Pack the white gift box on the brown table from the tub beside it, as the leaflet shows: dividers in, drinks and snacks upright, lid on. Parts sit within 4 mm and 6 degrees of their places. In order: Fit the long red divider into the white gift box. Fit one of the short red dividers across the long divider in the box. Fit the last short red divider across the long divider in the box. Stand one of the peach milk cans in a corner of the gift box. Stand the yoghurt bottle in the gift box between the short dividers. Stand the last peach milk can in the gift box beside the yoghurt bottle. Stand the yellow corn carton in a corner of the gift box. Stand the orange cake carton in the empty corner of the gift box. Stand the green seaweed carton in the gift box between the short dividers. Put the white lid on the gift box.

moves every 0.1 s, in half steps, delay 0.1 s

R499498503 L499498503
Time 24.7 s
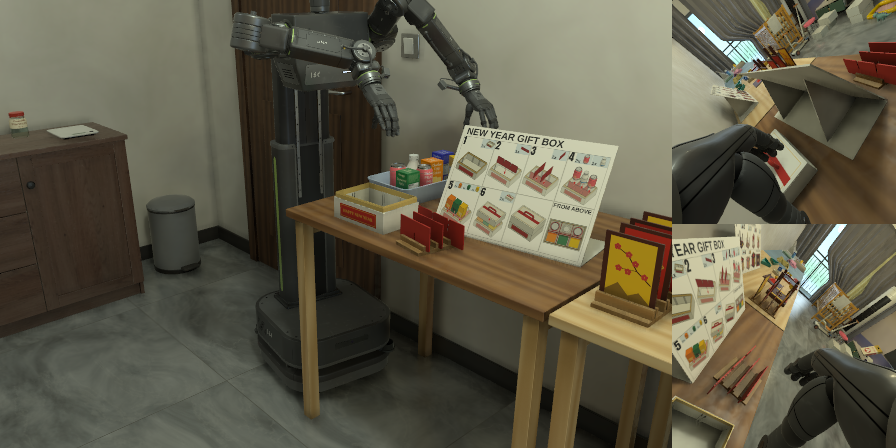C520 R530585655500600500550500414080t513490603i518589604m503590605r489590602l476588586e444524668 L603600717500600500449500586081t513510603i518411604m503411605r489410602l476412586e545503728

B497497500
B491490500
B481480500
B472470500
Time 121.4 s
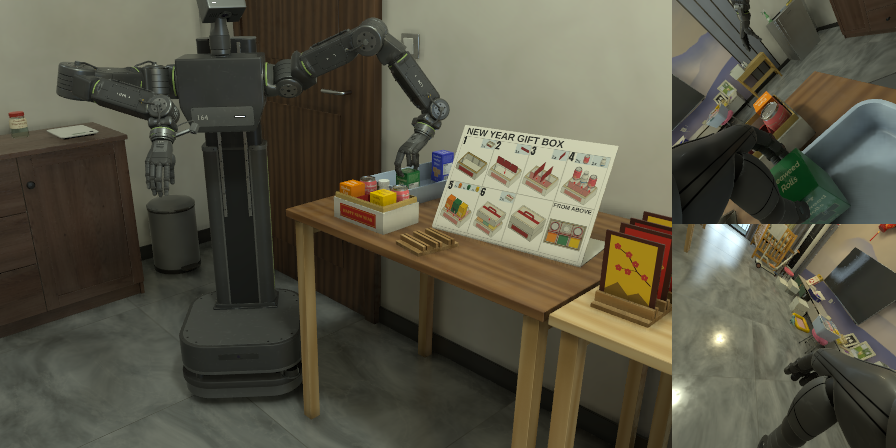C520 R391615632500600500504500400080t513490603i518589604m503590605r489590602l476588586e320554684 L552630713500600500580500560047t513491604i520431606m505431605r492467551l483467546e524531728

L496420502e472450502
L495398498500498500500t500489499r500499498l500499499e467436520
L484392485e460430519
L470398470500496500500e450434506
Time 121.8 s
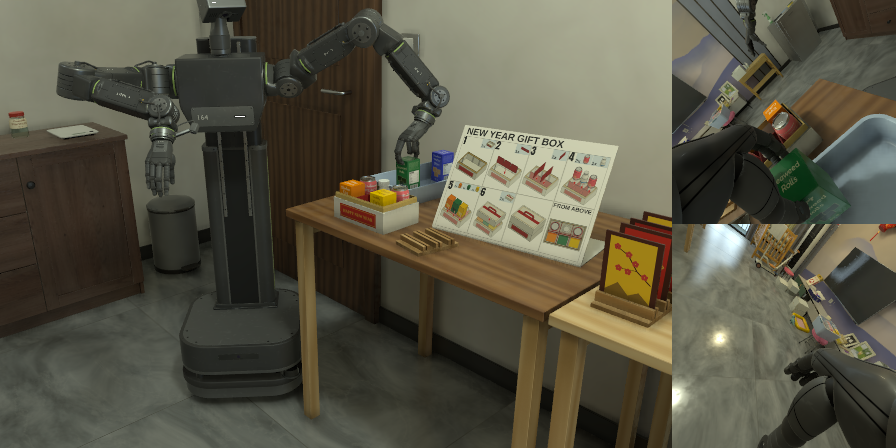C520 R390615632500600500504500400080t513490603i518589604m503590605r489590602l476588586e320553684 L552618712500600500580500561047t513491604i520431606m505431605r492467549l482467544e519524729

L450418446e441442483
L437438426500496500500r499499499l500499499e438454471
L425456411e439464464
L421470407500496500500e440472462
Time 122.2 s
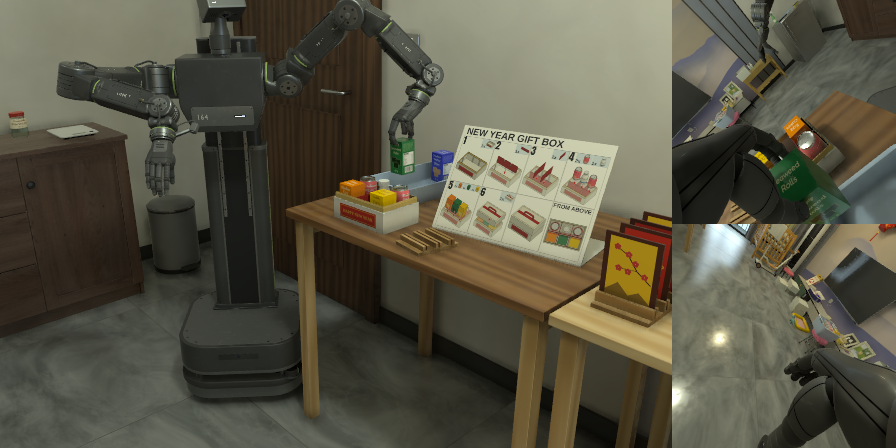C520 R390615632500600500504500400080t513490603i518589604m503590605r489590602l476588586e320553684 L545603704501600500578500562047t513491604i520431606m505431605r492466548l482466543e510513728

L420480405e444480460
L418490406501496502500e446488455
L418498406499496503500e445498448
L422506408498496501500
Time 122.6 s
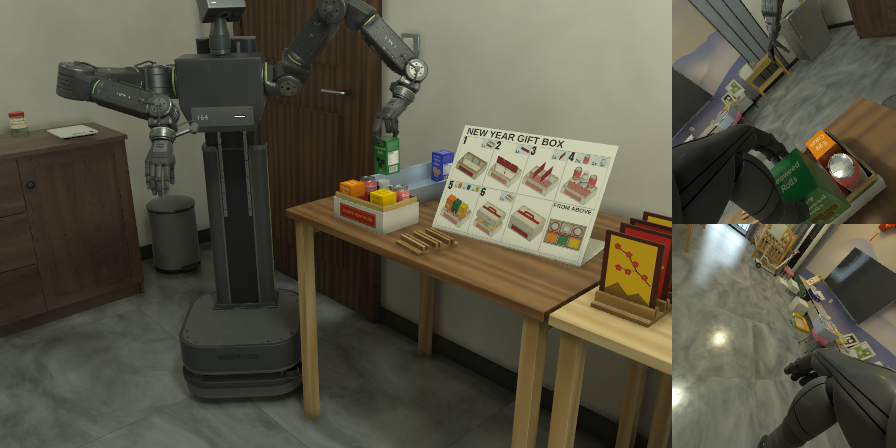C520 R390615632500600500504500400080t513490603i518589604m503590605r489590602l476588586e320554684 L532599687501600501577499564047t512491604i520431606m505431605r491465547l482465543e500508721

L432510421
L448512440
L469508466
L486504484
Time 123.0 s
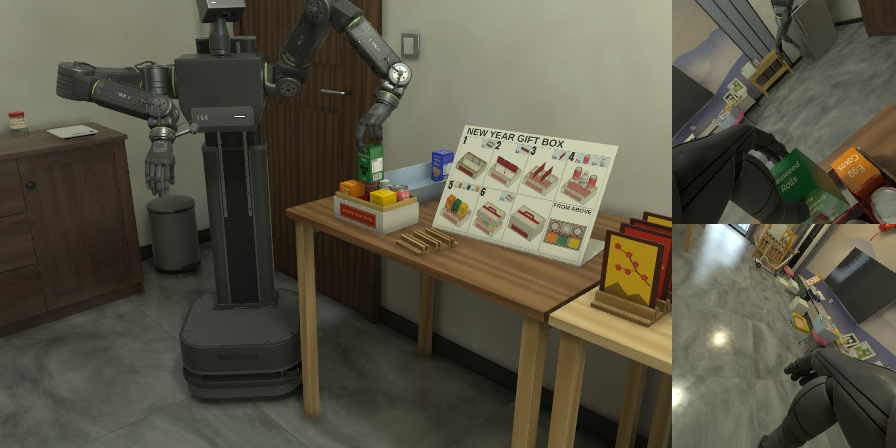C520 R390615632500600500504500400080t513490603i518589604m503590605r489590602l476588586e320554684 L521601673501600501576499565047t512491604i520431606m505431605r491465547l482465543e492509713

L496500497
hold
hold
L499516503501498502500
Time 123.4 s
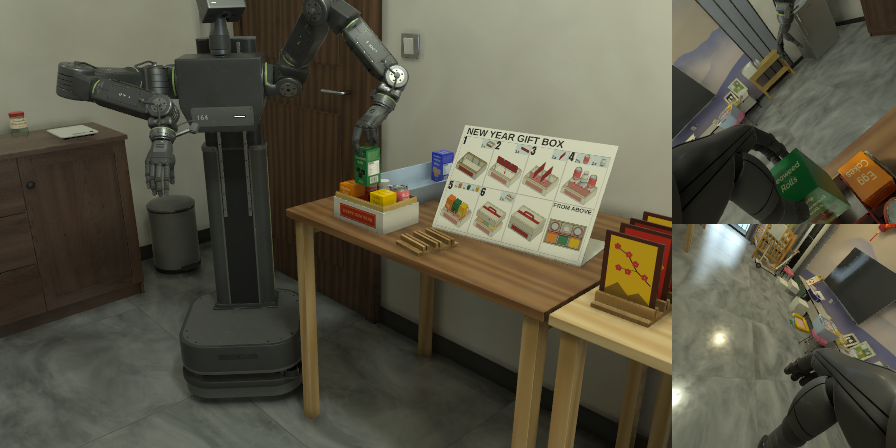C520 R390615632500600500504500400080t513490603i518589604m503590605r489590602l476588586e320554684 L519601671500600500576500565047t512491604i520431606m505431605r491465547l482465543e491509712

L501534502503498505500
L501556502
L501570502
L499582503
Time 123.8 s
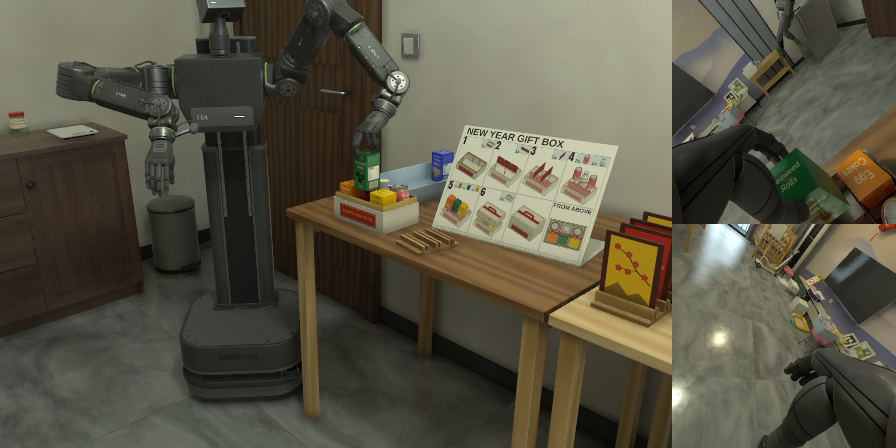C520 R390615632500600500504500400080t513490603i518589604m503590605r489590602l476588586e320554684 L519606671498600501575501566047t512491604i520431606m505431605r491465547l482465543e494512711

L499586503e518558458
L499584503e504564447
L499576503e491566442
L499560503e489556452
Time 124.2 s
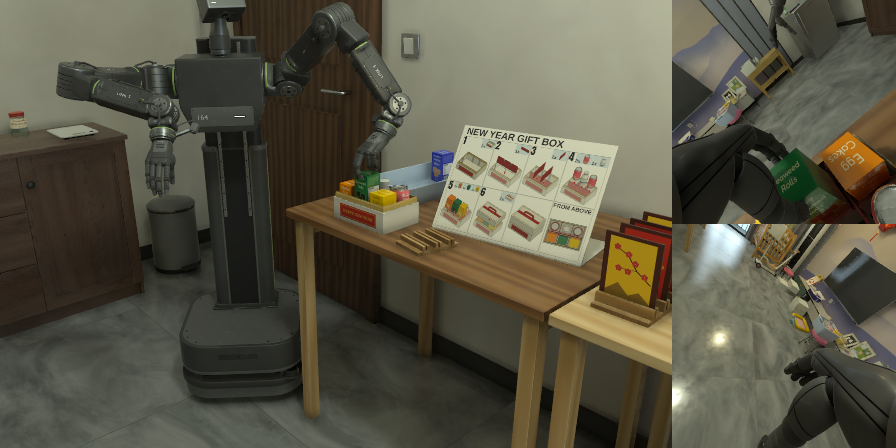C520 R390614632500600500504500400080t513490603i518589604m503590605r489590602l476588586e320553684 L519621671497600501575501566047t512491604i520431606m505431605r491465547l482465543e497521705

L497542504t501492499i500505499m500504499r500499500e491542467
L497524504t500497500i500502500m500501500
Lt500501500i500499500m500499500r500501500
Lt500501500i500498500m500498500r500501500
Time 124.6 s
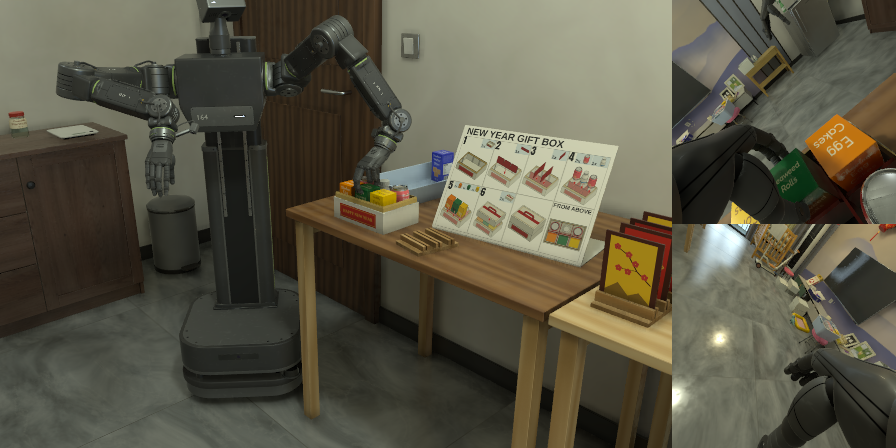C520 R390615632500600500504500400080t513490603i518589604m503590605r489590602l476588586e320553684 L519630671498600501575501566048t512492604i520431605m506431605r492465547l482465543e496529698

Lt500501500i500498500m500498500
L500500500t500502500i500497500m500497500
Lt500503500m500497500
Lt500502500
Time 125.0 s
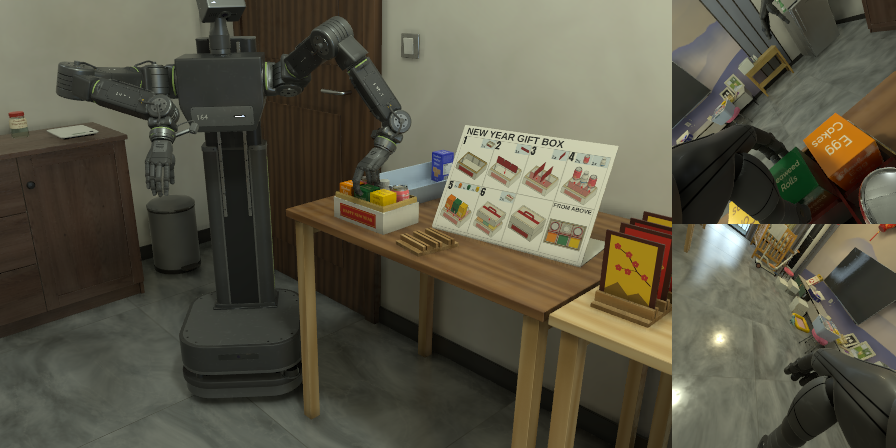C520 R390615632500600500504500400080t513490603i518589604m503590605r489590602l476588586e320553684 L519631671498600501575501566052t513494604i520429606m506429605r492466547l482465543e496530698

L499494503i500499500r500500502l500501502
L499474503r500501503l500501505
L498450505500498500500r500501506l500501504
L500432515500484500500
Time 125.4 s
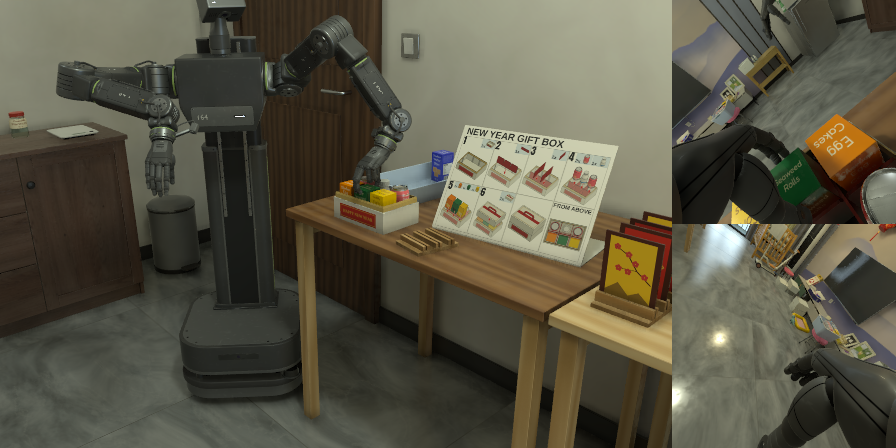C520 R390615632500600500504500400080t513490603i518589604m503590605r489590602l476588586e320553684 L519629671498600501575501566056t513495604i520427606m506426605r492466550l482466546e496529698

L503424530500470500500t500497500i500502500m500503500r500500505l501501503
L508426551499458498500t500491500i500507500m500508500
L512430569500454500500t500487500i500511500m500512500
L515434584500454500500t500488500i500511500m500512500l500500501
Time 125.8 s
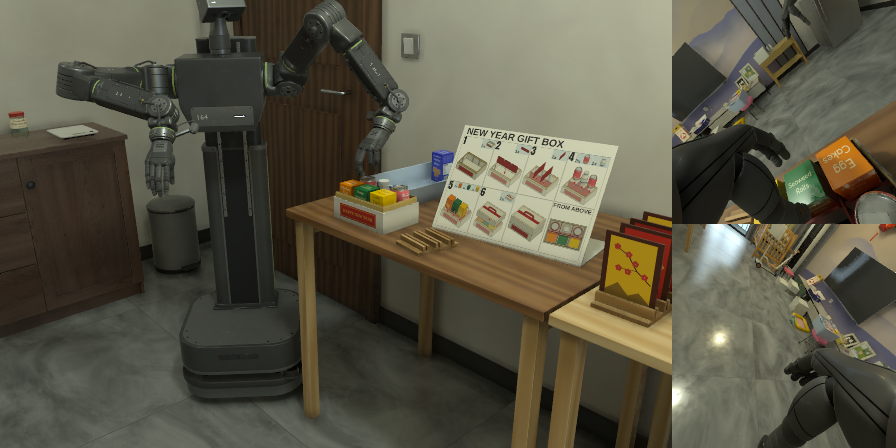C520 R390615632500600500504500400080t513490603i518589604m503590605r489590602l476588586e320553684 L520616676498600500563501578046t513490604i520431606m506432605r492467555l482467549e492519703

L517438594502454499500t500498500i500501500m500501500
L519440602502454499500t500494499i499503499m500503499r500499498l500500499
L519442608502452499500t500498500i500504500m500503500r500499500l500499500e480450556
L519446612500452500500t500497500i500505500l500500501e482454555
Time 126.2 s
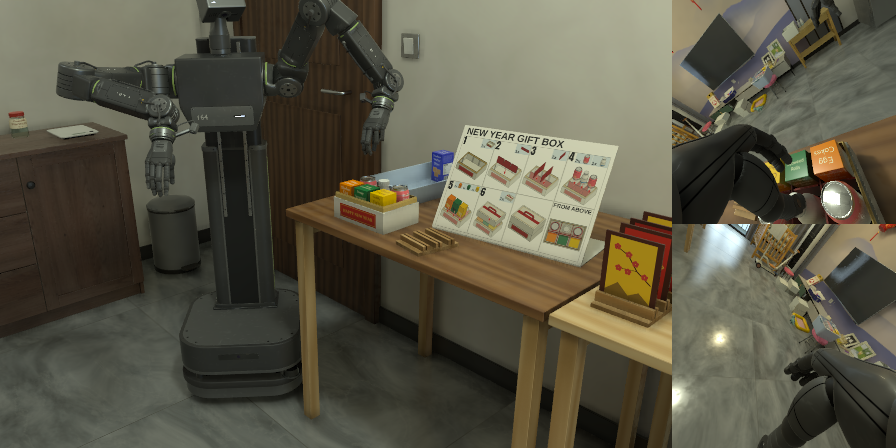C520 R390615632500600500504500400080t513490603i518589604m503590605r489590602l476588586e320553684 L523605692499600500539501592031t513482604i520438605m506439605r492466555l482467549e488508712

L521448616502454499500t500498500i500501500m500501500r500500501l500500501e482460552
L522452618502454499500t501492499i500504499m500504499r500500498l500500499
L523452620503454501500t500499500i500501500m500501500r500501500l501500500
L522456622503454501500t500497499i500503499m500503499r500500499l500500499
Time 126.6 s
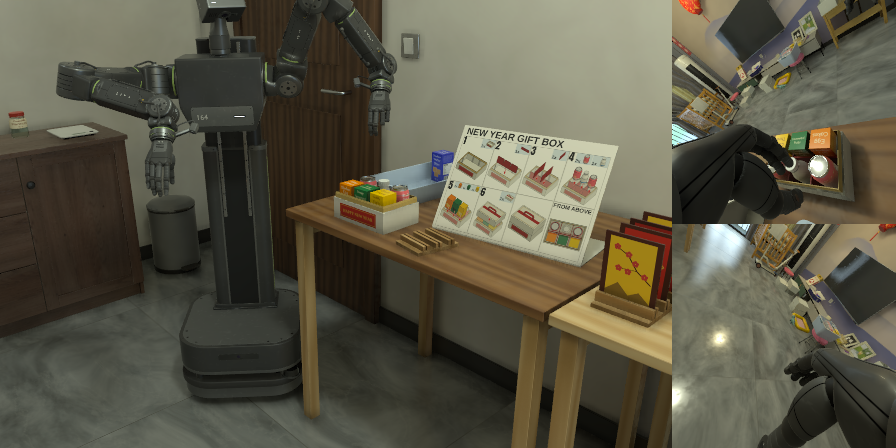C520 R390615632500600500504500400080t513490603i518589604m503590605r489590602l476588586e320554684 L527597712499600499511501599021t513477604i520443605m506443605r492466555l482467550e485500722

L523458624502454499500t499503501i500499501m500498501r500500501l500500501
L523460626502452499500i500499500e499482540
L523462626502452499500t500503501e503484540
L523466626503452501500e509488538
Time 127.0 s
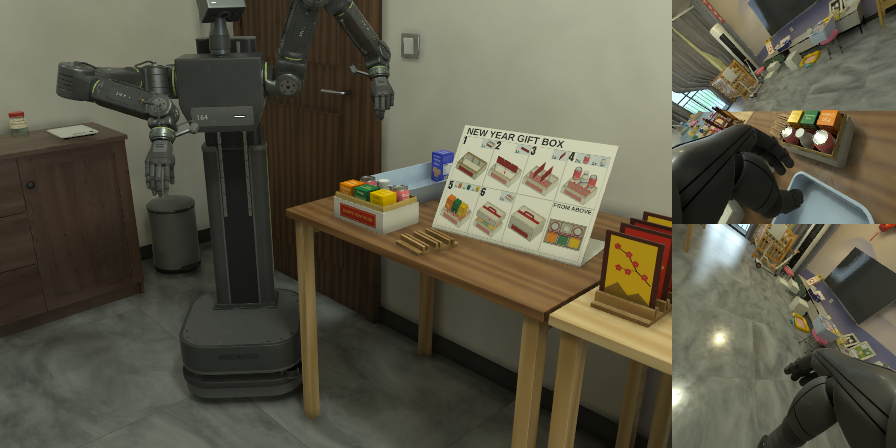C520 R390615632500600500504500400080t513490603i518589604m503590605r489590602l476588586e320554684 L531589733499600498483501599024t512479605i520443605m506442605r492466555l482467550e484496729

L523470624503454501500
L524472621504454500500
L523476620504454498500
L522482618504454498500
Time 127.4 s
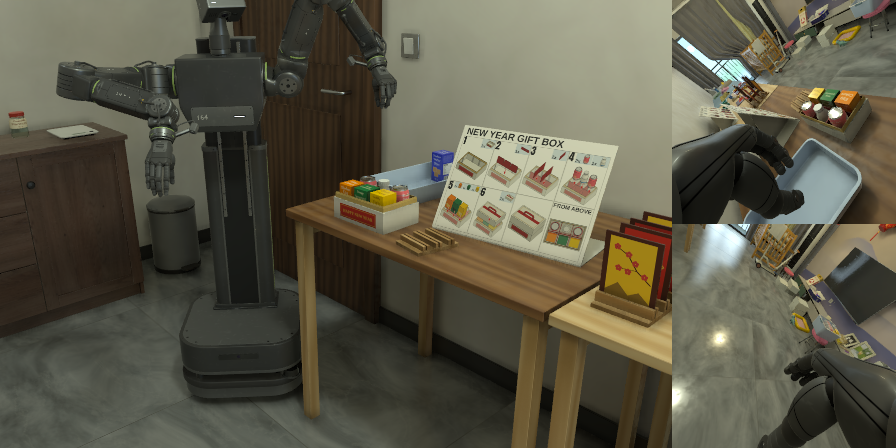C520 R390615632500600500504500400080t513490603i518589604m503590605r489590602l476588586e320554684 L534584753499600499456501590025t513480605i520442605m506442606r492466555l482467550e486495736

L523488615502454499500e529502539
L520496610503454501500e537508531
L520504599503454501500e549520515
L514512577504462500500e546522503
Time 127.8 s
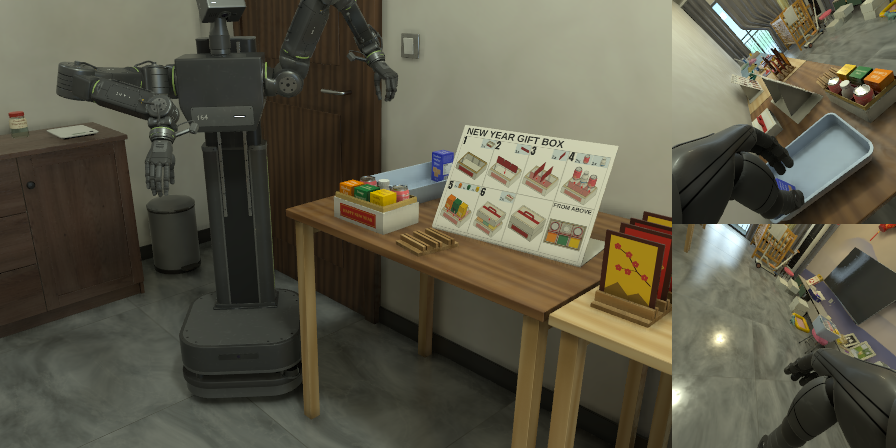C520 R390614632500600500504500400080t513490603i518589604m503590605r489590602l476588586e320554684 L538583772500600499433501575025t513480605i520442605m506442606r492466555l482467550e491495744

L511516552504470498500e536518501
L505512529502482499500
hold
hold
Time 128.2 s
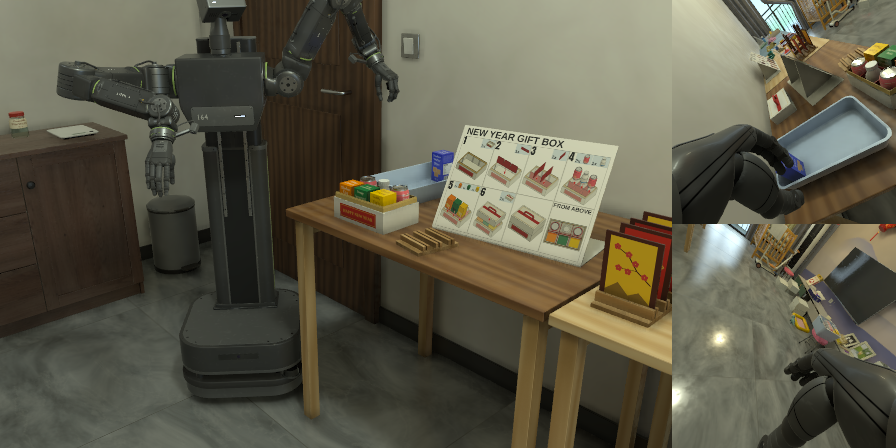C520 R390615632500600500504500400080t513490603i518589604m503590605r489590602l476588586e320554684 L539585781500600499422500562025t513480605i520442605m506442606r492466555l482467550e498498745

hold
L499498503
hold
B504497505
B510491513
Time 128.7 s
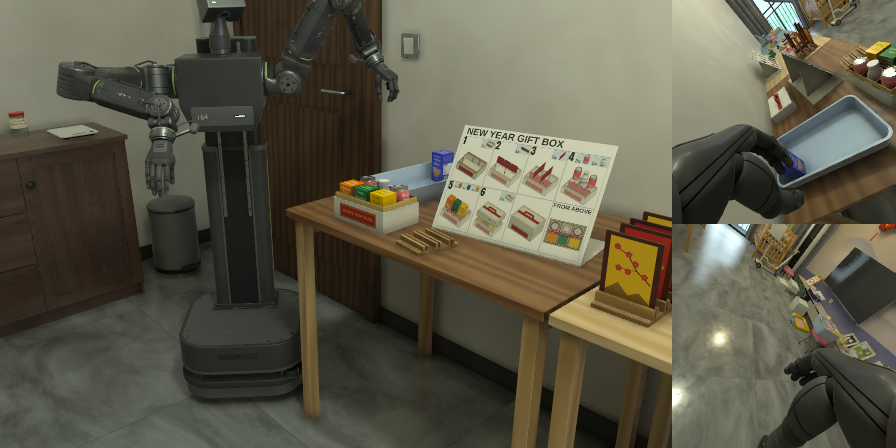C520 R390615632500600500504500400080t513490603i518589604m503590605r489590602l476588586e320554684 L539585781500600500422500562025t513480605i520442605m506442606r492466555l482467550e498498745

B517485523
L494496496502500499500 B524479532
B532474540
B538469548
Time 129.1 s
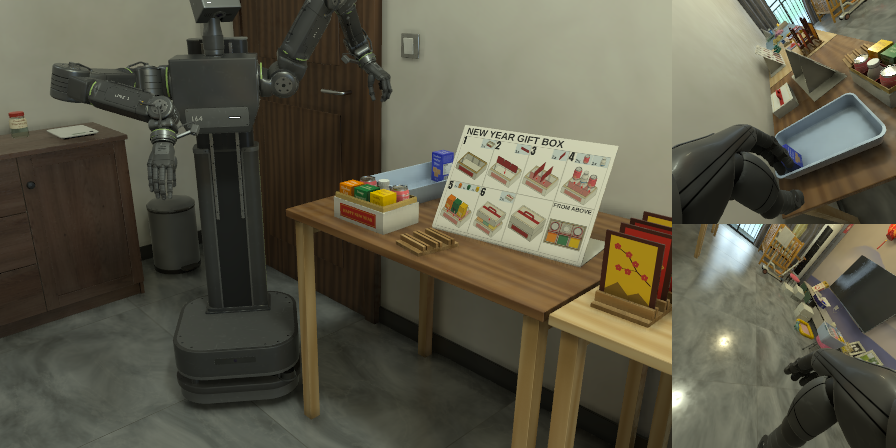C520 R394614623500600500512500401080t513490603i518589604m503590605r489590602l476588586e320554672 L532585783500600500417500556025t513480605i520442605m506442606r492466555l482467550e494498744

B543465555
B547462561
B551459565
B554457568
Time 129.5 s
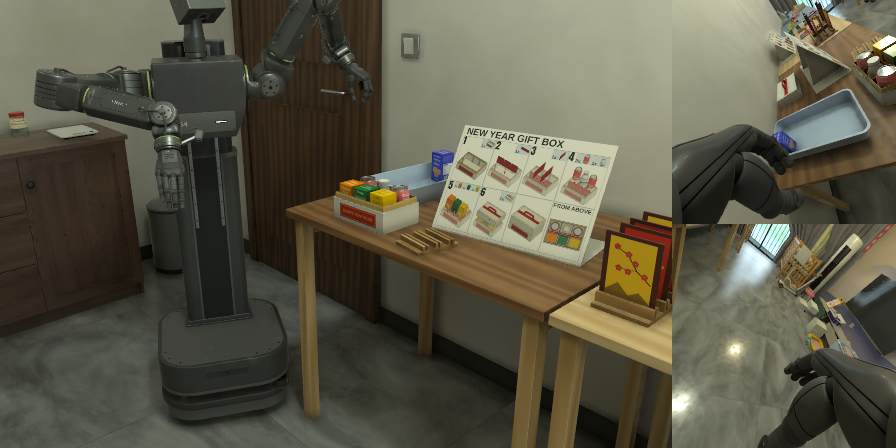C520 R404614606500600500526500403080t513490603i518589604m503590605r489590602l476588586e324554641 L517585784500600500410500544025t513480605i520442605m506442606r492466555l482467550e485498739

B556456570
B557456571
B556456571
B554457569
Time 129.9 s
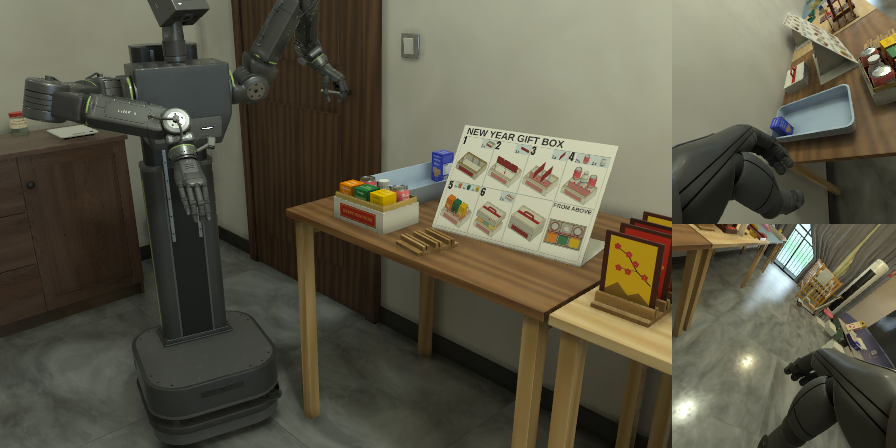C520 R424615581500600500547500412080t513490603i518589604m503590605r489590602l476588586e336554603 L494585780500600500402500522025t513480605i520442605m506442606r492466555l482467550e474498731

B551460565
B548462560
B543465555
B537469548
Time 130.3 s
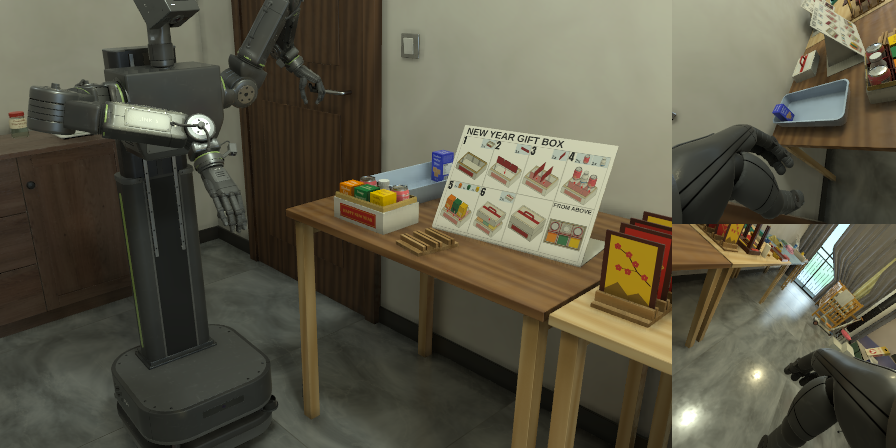C520 R444615565500600500563500422080t513490603i518589604m503590605r489590602l476588586e354554569 L476585774500600500400500504025t513480605i520442605m506442606r492466555l482467550e465498721

B531475540
B524480532
B517485523
B510491513
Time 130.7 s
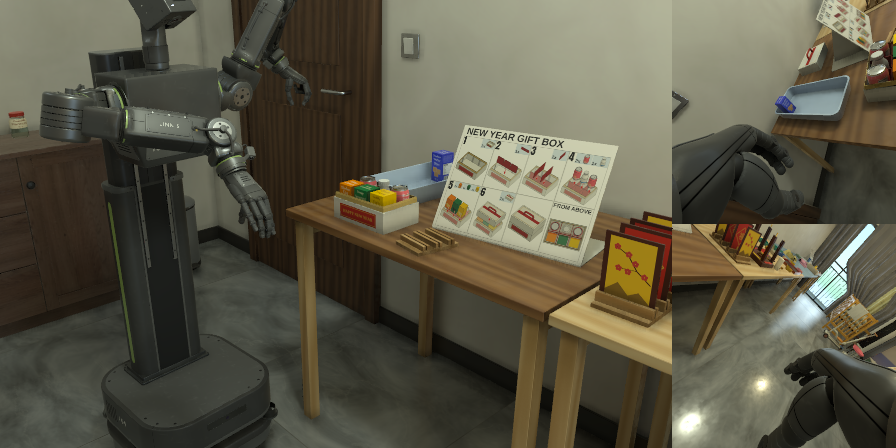C520 R457615558500600500571500430080t513490603i518589604m503590605r489590602l476588586e369553550 L465585768500600500400500492025t513480605i520442605m506442606r492466555l482467550e460498715

B505497505
B504500501
B509500501
B515499503
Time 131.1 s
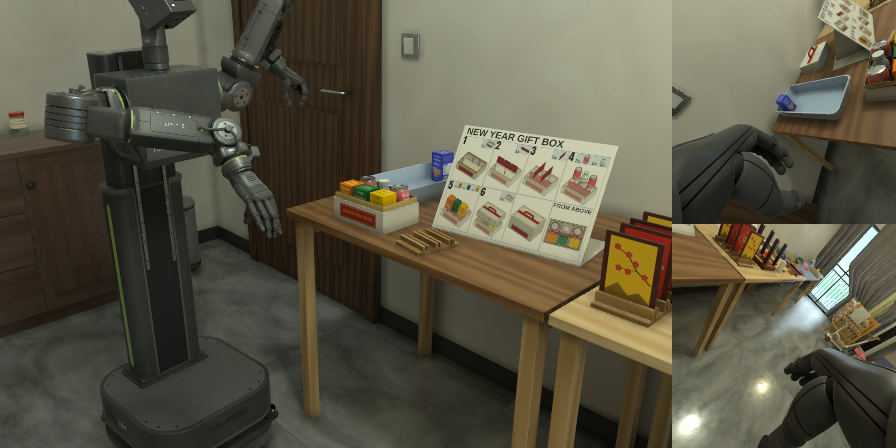C520 R459614557500600500572500431080t513490603i518589604m503590605r489590602l476588586e373553546 L464585768500600500400500491025t513480605i520442605m506442606r492466555l482467550e460498713

B521498505
B527498507
B533498508
B537498509
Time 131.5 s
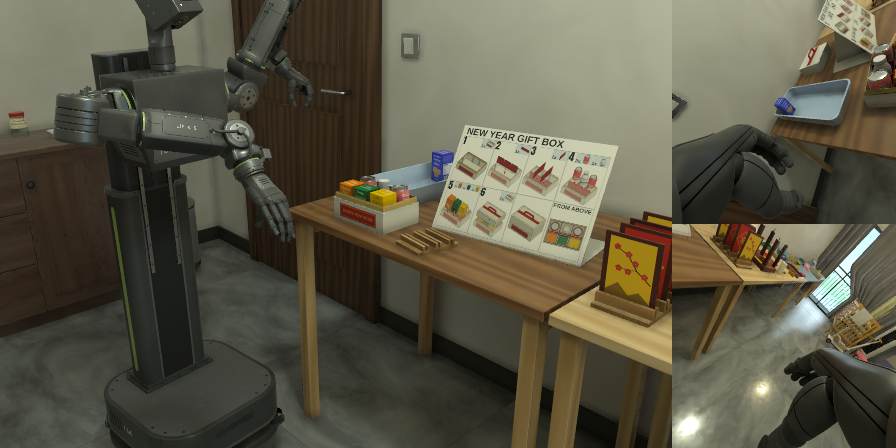C520 R468615551500600500573500432080t513490603i518589604m503590605r489590602l476588586e380554540 L470585762500600500401500489025t513480605i520442605m506442606r492466555l482467550e465498708

B542497510
B546497511
B550497512
B554497512
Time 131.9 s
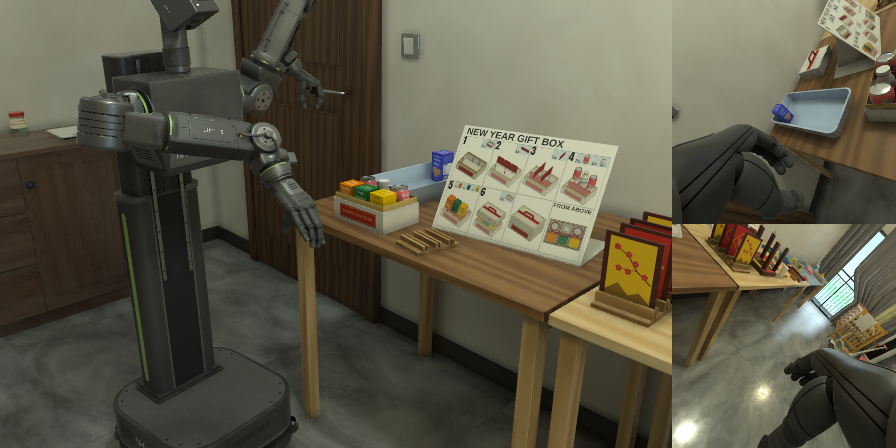C520 R484614541500600500575500434080t513490603i518589604m503590605r489590602l476588586e396554528 L479585751500600500401500486025t513480605i520442605m506442606r492466555l482467550e476498698

B557496513
B560496514
B562497515
B565497515
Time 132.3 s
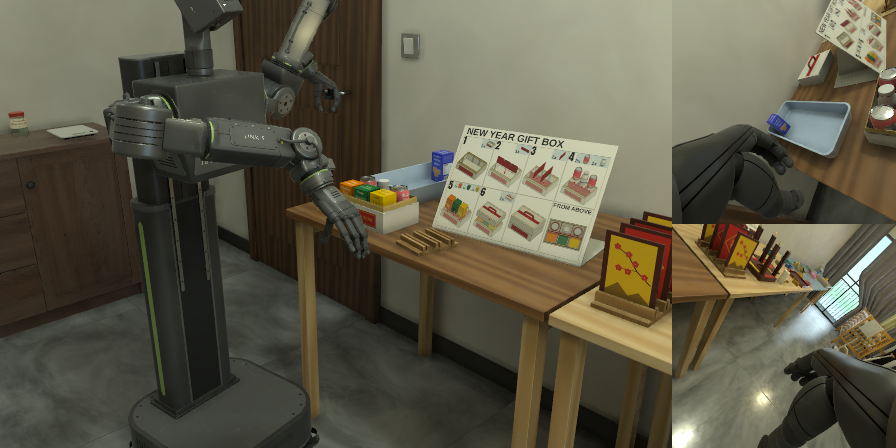C520 R506615527500600500578500437080t513490603i518589604m503590605r489590602l476588586e417554511 L493585737500600500402500482025t513480605i520442605m506442606r492466555l482467550e491498684

B566496516
B567496516
B567496516
B566496515
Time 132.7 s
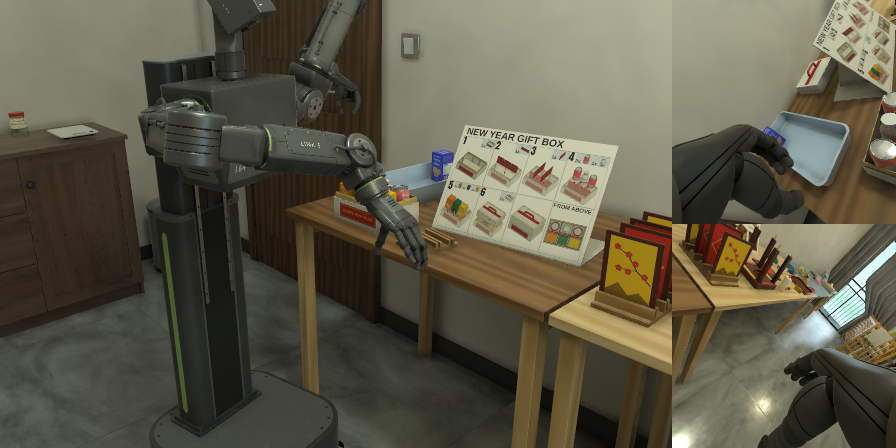C520 R531615513500600500581500441080t513490603i518589604m503590605r489590602l476588586e444554493 L509585722500600500403500478025t513480605i520442605m506442606r492466555l482467550e509498670

B566496515
B565497515
B563497515
B561497515
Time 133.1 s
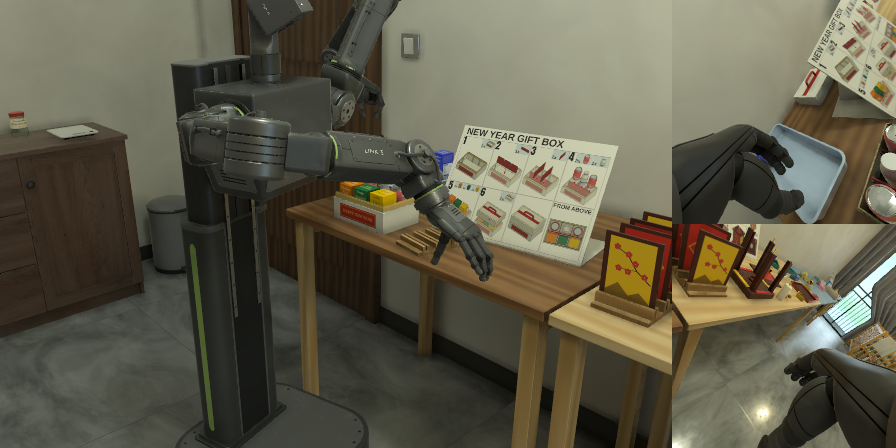C520 R557615500500600500583500444080t513490603i518589604m503590605r489590602l476588586e471554476 L525585708500600500404500473025t513480605i520442605m506442606r492466555l482467550e528498655

B558496514
B555496513
B552497512
B548497511
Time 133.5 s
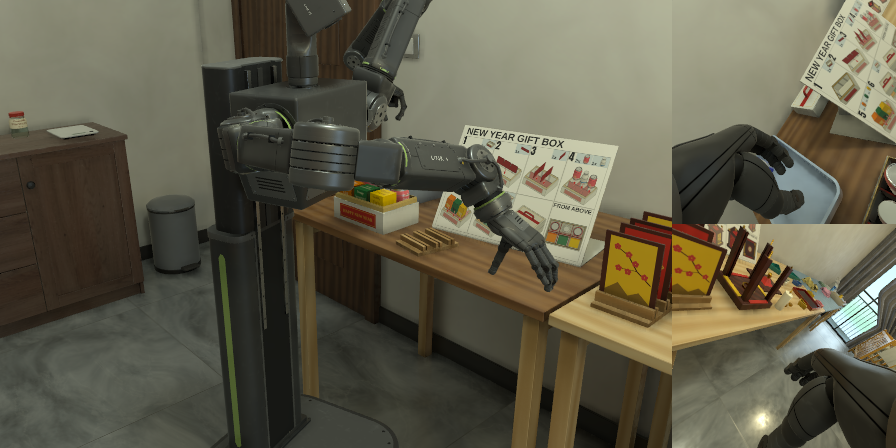C520 R580615490500600500585500448080t513490603i518589604m503590605r489590602l476588586e495553462 L540585697500600500405500470025t513480605i520442605m506442606r492466555l482467550e545498644

B543497510
B539498509
B534498508
B529498507
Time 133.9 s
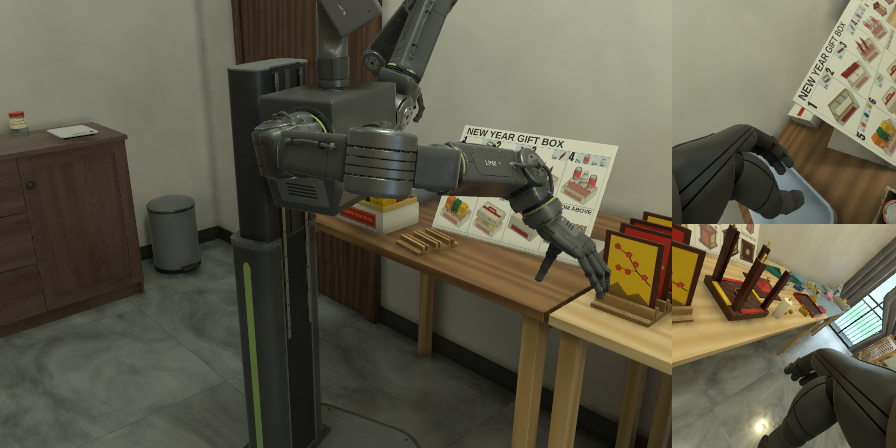C520 R598615483500600500587500450080t513490603i518589604m503590605r489590602l476588586e514553452 L551585688500600500406500467025t513480605i520442605m506442606r492466555l482467550e559498635

B523498506
B518499504
B512500503
B506500502
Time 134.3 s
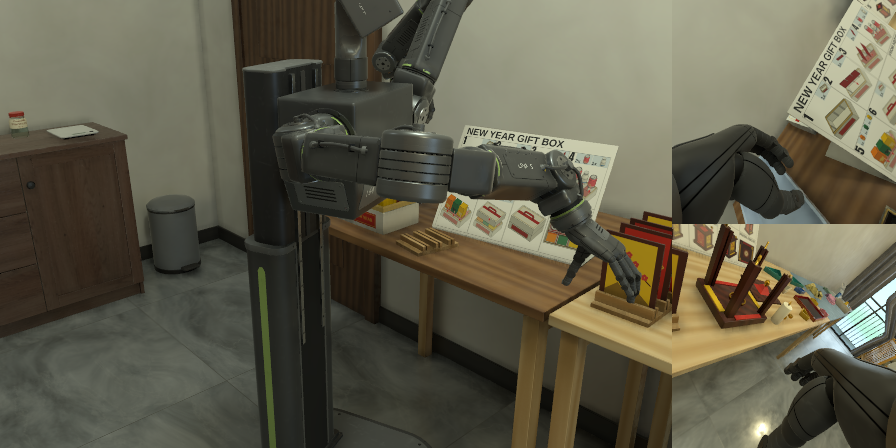C520 R607615479500600500587500452080t513490603i518589604m503590605r489590602l476588586e525553447 L557585684500600500406500465025t513480605i520442605m506442606r492466555l482467550e566498631

hold
hold
hold
hold
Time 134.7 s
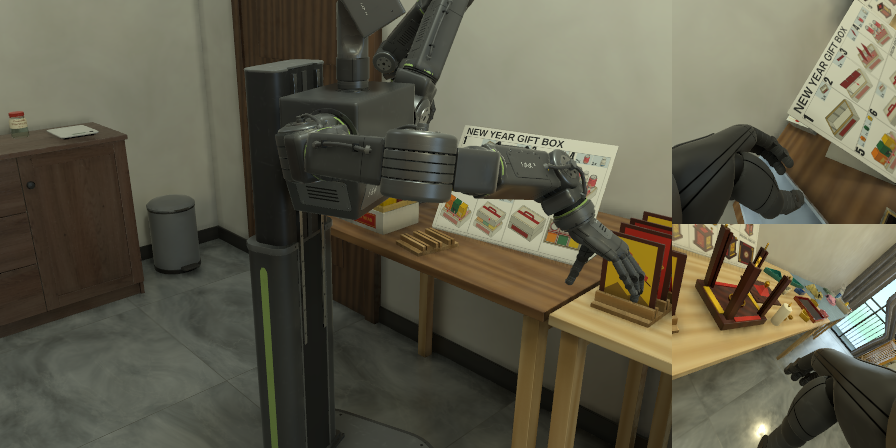C520 R607614480500600500588500452080t513490603i518589604m503590605r489590602l476588586e527553446 L557585684500600500406500465025t513480605i520442605m506442606r492466555l482467550e567498630

hold
hold
hold
L496496502
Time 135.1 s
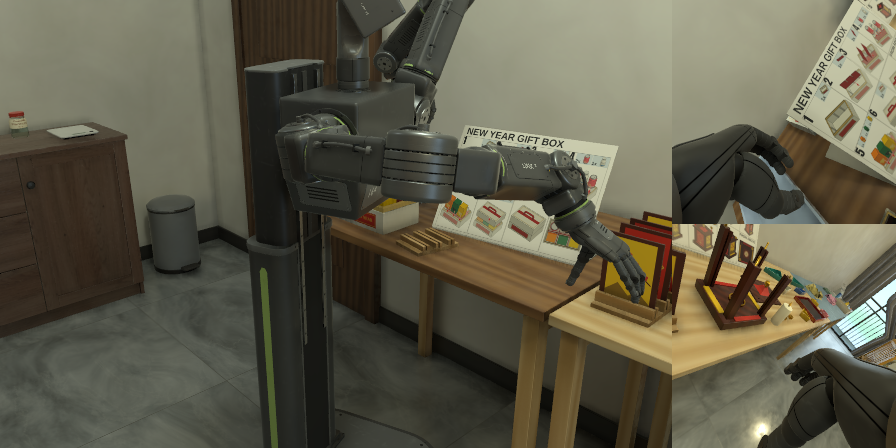C520 R608615479500600500588500452080t513490603i518589604m503590605r489590602l476588586e527554446 L558585684500600500406500465025t513480605i520442605m506442606r492466555l482467550e567498630

L503482505499498503500
L511468515498496505500
L537472536497490508500
L560488558496486511500
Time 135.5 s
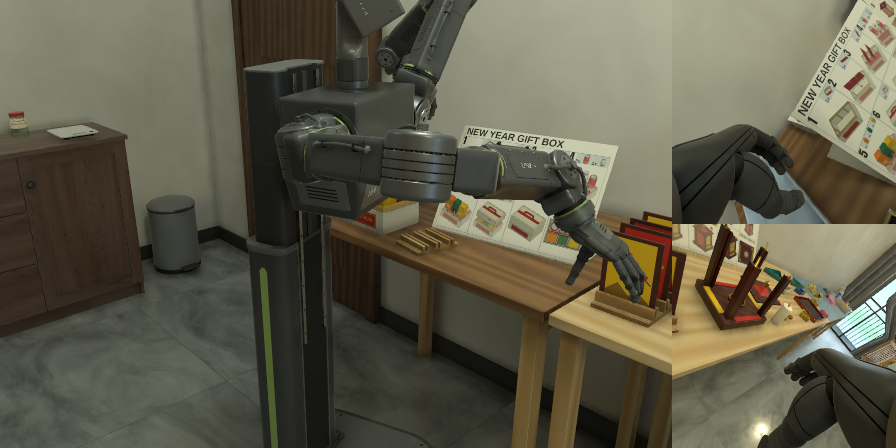C520 R608615479500600500588500452080t513490603i518589604m503590605r489590602l476588586e527554446 L559582686498600499407498464025t513480605i520442605m506442606r492466555l482467550e569498629

L586512570494486511500
L600530572494486511500
L608544562496486511500
L613550549495486509500
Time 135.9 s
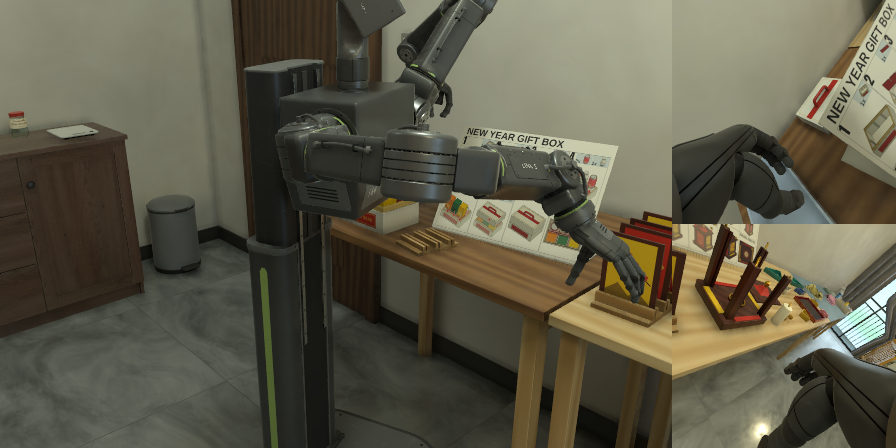C520 R608615479500600500588500452080t513490603i518589604m503590605r489590602l476588586e527554446 L571583696491600496410490457025t513480605i520442605m506442606r492466555l482467550e578504631

L615554533497486508500
L616558521497486508500
L617560509495486509500
L618562498494486507500e548550493
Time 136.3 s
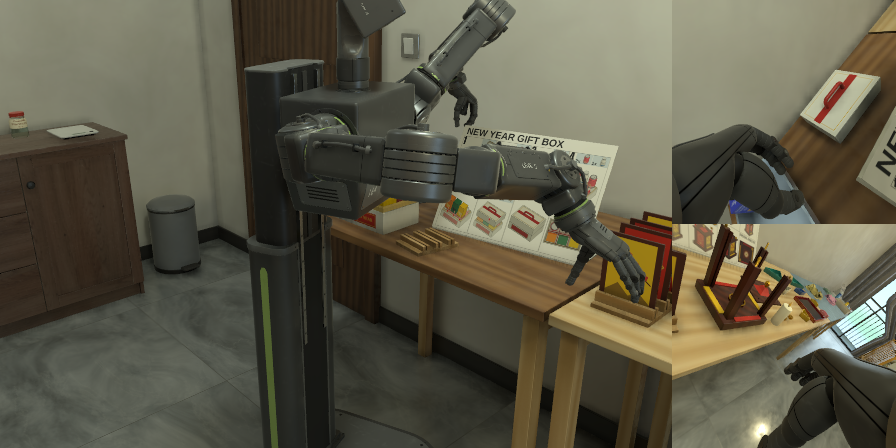C520 R608615479500600500588500452080t513490603i518589604m503590605r489590602l476588586e527554446 L593593703485598491415482450025t513480605i520442605m506442606r492466555l482467550e588514632

L618562487494488507500
L616560479496488506500
L614558471496488506500
L613558463494488507500
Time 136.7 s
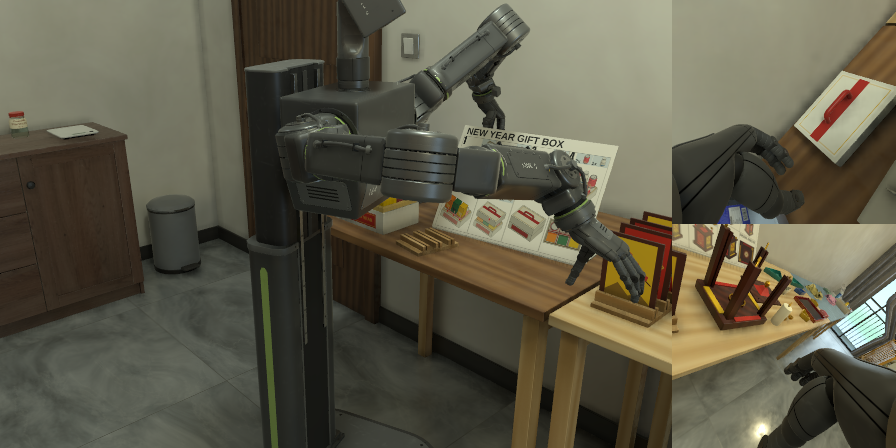C520 R608615480500600500588500452080t513490603i518589604m503590605r489590602l476588586e527553446 L613604702480597486420476444025t513480605i520442605m506442606r492466555l482467550e597523631

L613556458494490507500
L613554454494490505500
L612550452494490505500
L609546454494490505500
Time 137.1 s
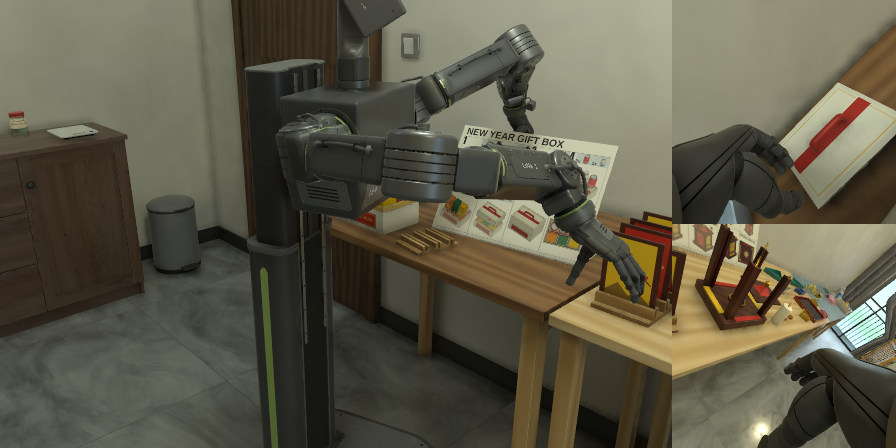C520 R608615479500600500588500452080t513490603i518589604m503590605r489590602l476588586e527553446 L633614695476595482425470441025t513480605i520442605m506442606r492466555l482467550e605534626

L593538463495490504500
L573526477497492504500
L543514489
hold
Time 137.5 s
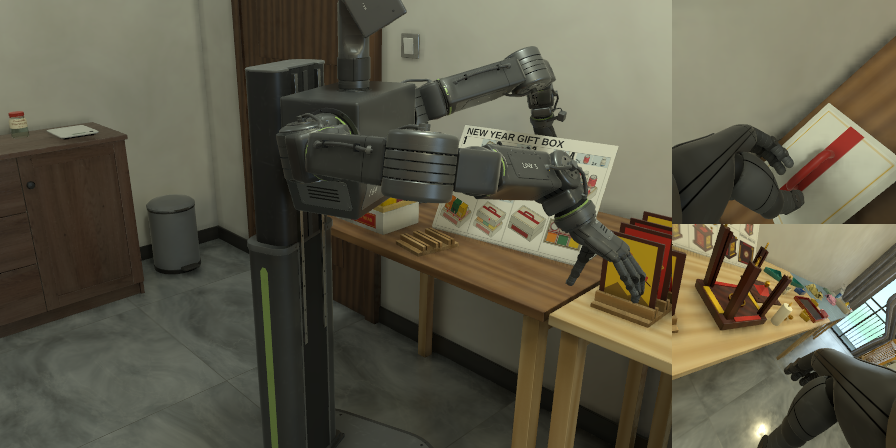C520 R608615479500600500588500452080t513490603i518589604m503590605r489590602l476588586e527553446 L649620689474594478430466437025t513480605i520442605m506442606r492466555l482467550e609546624

hold
hold
L499520498
L501542497
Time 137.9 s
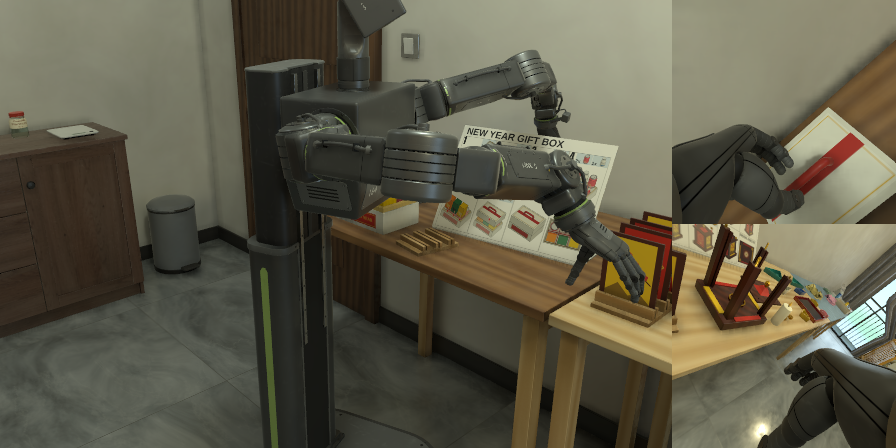C520 R608615479500600500588500452080t513490603i518589604m503590605r489590602l476588586e527553446 L650621689474594477430466437025t513480605i520442605m506442606r492466555l482467550e610548624

L499554498
L497550499499500498500t500496500i500502501m500504500
L497532499t500494500i500504501m500506500
L497516499t500494500i500505500m500506500
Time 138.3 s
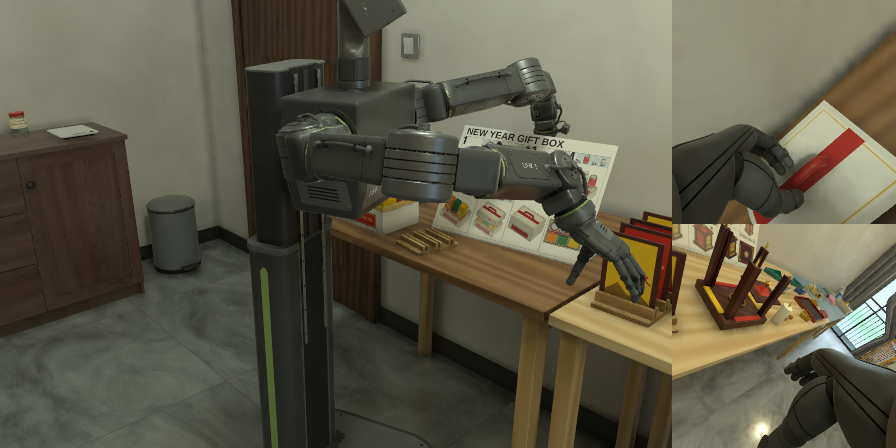C520 R608615480500600500588500452080t513490603i518589604m503590605r489590602l476588586e527553446 L651630689475594477430466437022t513478605i520443606m506443606r492466555l482467550e610552626

Lt500494500i500507500m500506500
Lt500495500i500507500m500506500
Lt500495500i500506500m500506500
Lt500500499i500507499m500502499
